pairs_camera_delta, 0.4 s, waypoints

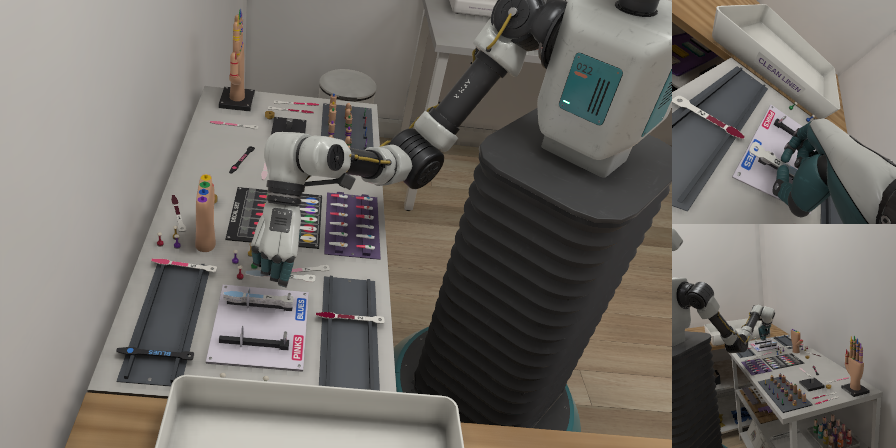R -93 97 1133, -11 77 62, -8 62 -78, 0, tips 17 35 106, 19 55 108, 7 44 67, -10 41 60, -22 40 54. Base. Camera 854, 11 -77 -63

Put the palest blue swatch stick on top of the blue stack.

position x=+1 y=+1 z=-2 rotation rx=+0.1 ry=+0.0 rz=+0.0 thumb thumb_x=+1 thumb_y=+2 thumb_z=-1 index index_x=+0 index_y=-3 index_z=-2 middle middle_x=+0 middle_y=+0 middle_z=+0 ring ring_x=+0 ring_y=+0 ring_z=+0 little little_x=+0 little_y=+0 little_z=+0 | base forward=+0 left=+0 turn_left=+0.0
